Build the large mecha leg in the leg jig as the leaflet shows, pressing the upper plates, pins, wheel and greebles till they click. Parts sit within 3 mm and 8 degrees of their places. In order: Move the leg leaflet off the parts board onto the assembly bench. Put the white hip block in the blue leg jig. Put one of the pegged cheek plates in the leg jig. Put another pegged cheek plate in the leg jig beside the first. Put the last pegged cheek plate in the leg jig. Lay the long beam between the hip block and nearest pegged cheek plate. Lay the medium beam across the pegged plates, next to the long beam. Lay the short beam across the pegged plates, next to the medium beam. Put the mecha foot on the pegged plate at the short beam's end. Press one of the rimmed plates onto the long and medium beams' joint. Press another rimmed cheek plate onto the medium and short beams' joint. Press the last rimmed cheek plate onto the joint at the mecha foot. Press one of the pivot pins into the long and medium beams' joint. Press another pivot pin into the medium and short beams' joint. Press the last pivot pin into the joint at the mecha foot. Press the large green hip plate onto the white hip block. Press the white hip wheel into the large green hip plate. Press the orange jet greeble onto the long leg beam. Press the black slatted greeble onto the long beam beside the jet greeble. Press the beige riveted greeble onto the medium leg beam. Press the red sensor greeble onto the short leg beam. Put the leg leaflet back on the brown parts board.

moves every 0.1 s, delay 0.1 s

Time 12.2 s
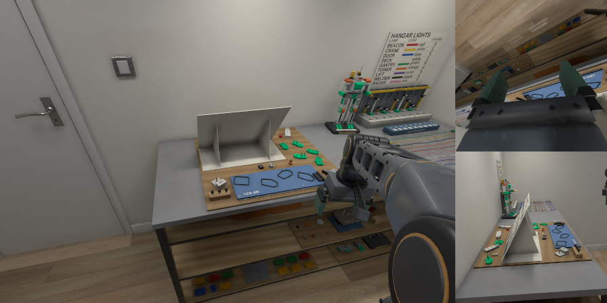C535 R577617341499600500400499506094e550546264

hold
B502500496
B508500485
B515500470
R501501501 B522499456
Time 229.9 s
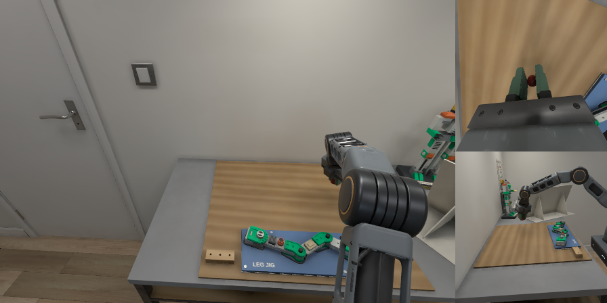C535 R603636390532593516539502408018e563567305

R483501443497529500500
R483501443497529498500
R482501442497529497500
R483501444498528496500
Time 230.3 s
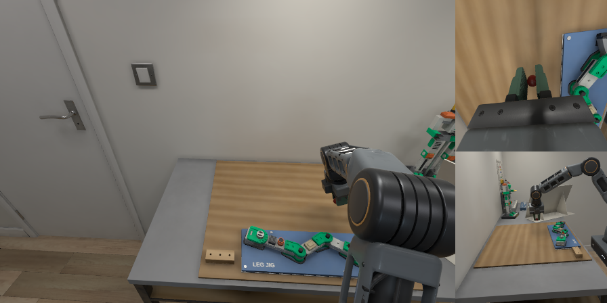C535 R596637365536593497496498400018e558556292

R485501448498526495500
R486503453498523494500
R488506463498518495500
R492510474499513497500
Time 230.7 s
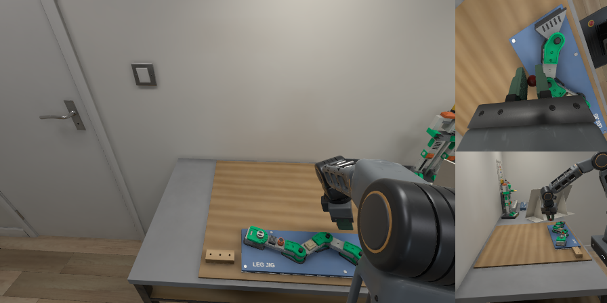C535 R590637342539590481459498409018e553550280

R496511484499508498500
R498508493499504499500
R499505499
hold
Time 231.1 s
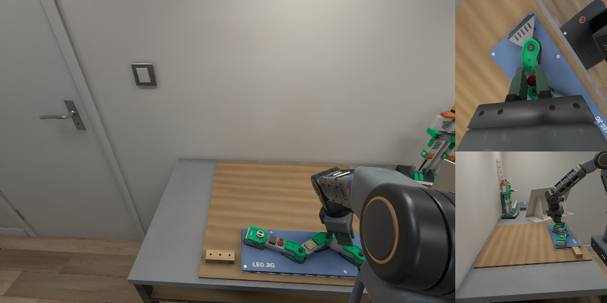C535 R588641334539588474447499415018e553550278

R500501500
R500500500
hold
hold
hold
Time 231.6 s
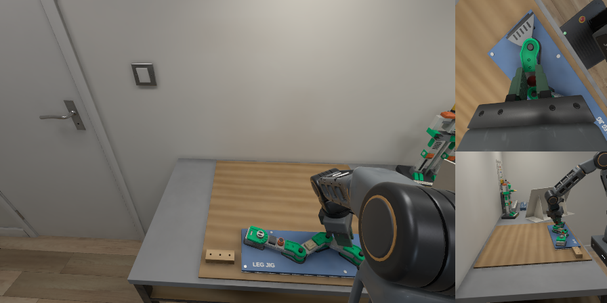C535 R587642334539588474447499415018e553550279

R501503501501500500500
R501506501
R501507500
R500507500
R500506500
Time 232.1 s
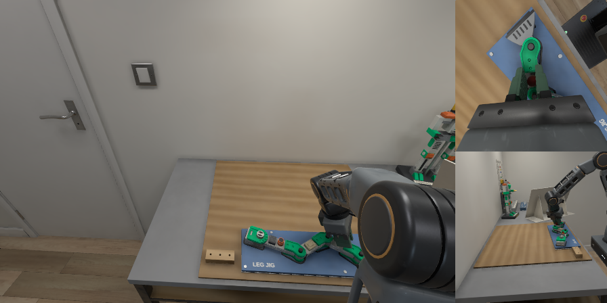C535 R588644334539589475447499415018e553550280

R500504500
R500502500
hold
hold
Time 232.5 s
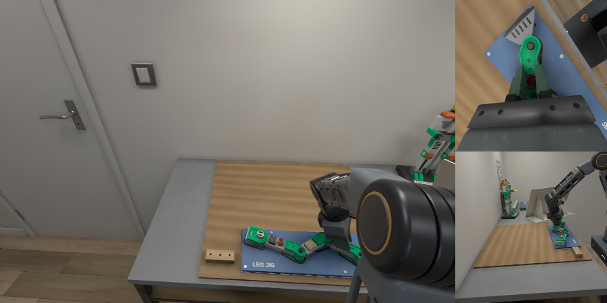C535 R588646334539589475447499415018e553551281

R500505500
R500509500
R500509500
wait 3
R500505500
R500501500
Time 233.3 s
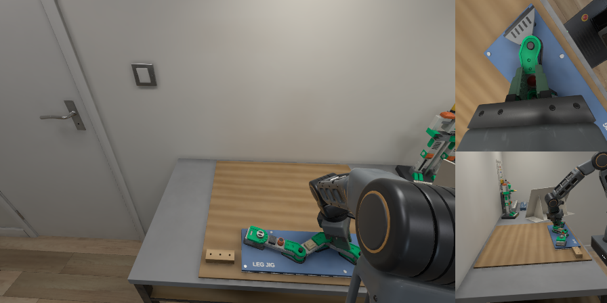C535 R588646335539588475447500415018e553551282

R500499500
R500498500
hold
hold
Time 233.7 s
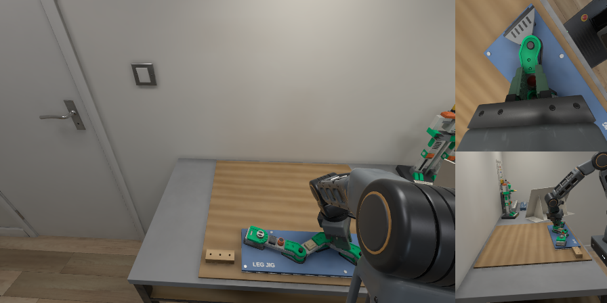C535 R588646334539589475447499415018e553551281

R500499500
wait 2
R500500500
R500501500500500500513
hold
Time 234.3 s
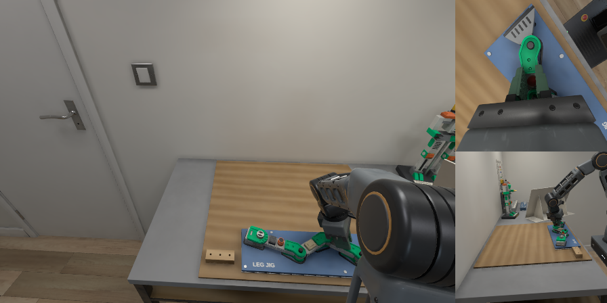C535 R588646334539589475447499415018e553551281

hold
R500500500
hold
hold
R500491500
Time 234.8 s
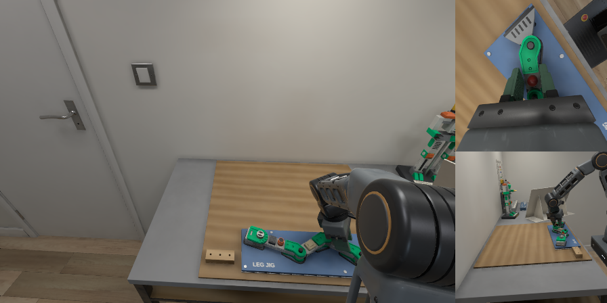C535 R588646334539589475447499415031e553551281

R501480500500500500519
R507466499502501500500
R517457497503502499500
R530458495506503498500
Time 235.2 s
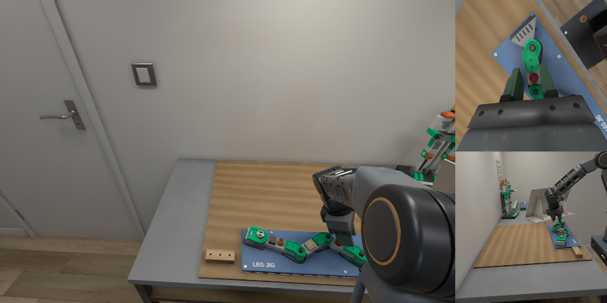C535 R589637334539589476446501416034e553549276

R540464495508505498500
R546470494510506497500
R548472493510506497500
R549472493510506498500
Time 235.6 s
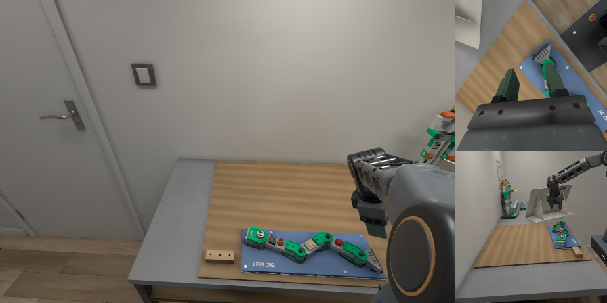C535 R605621332540590484441512420050e553547268

R550472494511506498500
R549473493511506497500
R548473493510506497500
R549473493510506498500
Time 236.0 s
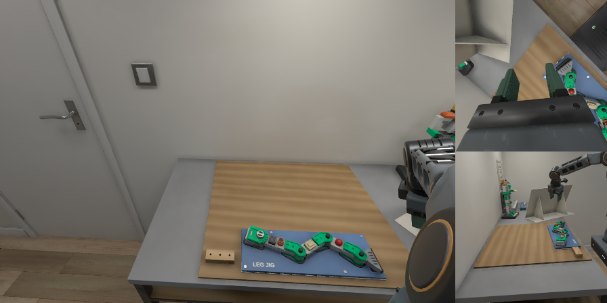C535 R624610330541591494435524428050e556547266

R549473494511506499500
R550474493511507499500
R550475493511507499500
R550479494511506499500
